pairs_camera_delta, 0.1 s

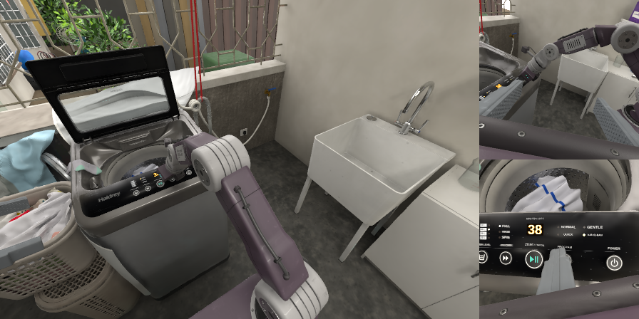R -285 70 819, -42 34 84, 70 -48 54, 0. L -378 113 353, 65 -22 73, 73 44 -51, 110. Camera 1612, 0 -75 -67

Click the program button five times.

R: position x=+0 y=+1 z=+2 grip=+1 | L: position x=+1 y=+0 z=-1 rotation rx=+0.1 ry=+0.0 rz=+0.1
